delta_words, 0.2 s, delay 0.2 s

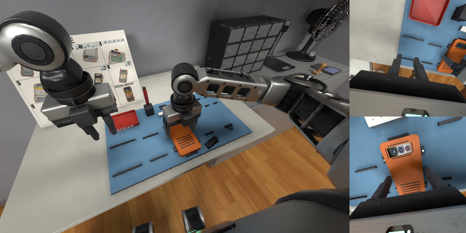R 22 372 272, 0 100 0, 91 0 40, 89. L -182 267 191, 0 100 0, 91 0 40, 32. Base. Head -15 47. Camera 406, 0 74 68, 100 0 0

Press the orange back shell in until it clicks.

R up 6 open 5 L right 0 tipaway 0 B500500500 E499500
